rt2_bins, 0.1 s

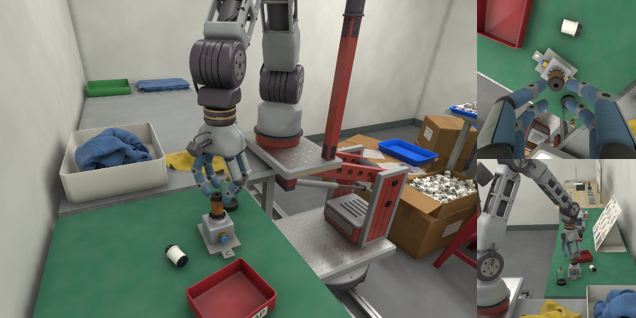R 632 322 117, 0 0 -100, 61 -79 0, 29, tips 19 -23 146, 18 22 146, -18 22 147, -18 -22 147. Camera 798 779 433, -36 -81 -45, -92 40 1

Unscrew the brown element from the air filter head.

0 127 131 128 128 127 82 198 128 128 128 128 128 128 128 128 128 128 128 128
